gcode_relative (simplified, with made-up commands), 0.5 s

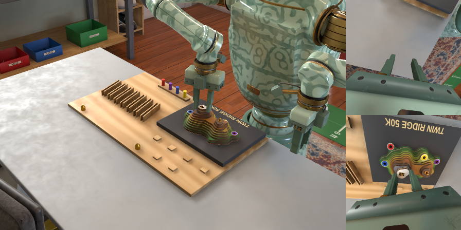R 440 33 107, 4 6 -100, -44 90 3, 31. L 397 355 144, 0 0 -100, -98 -18 0, 44. Base. Camera 1154 756 755, -53 -64 -56, -78 62 3

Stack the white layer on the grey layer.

T1 G91 G1 X0.0 Y-0.7 Z1.7 A-4.0 B2.6 C-0.8 S45.9
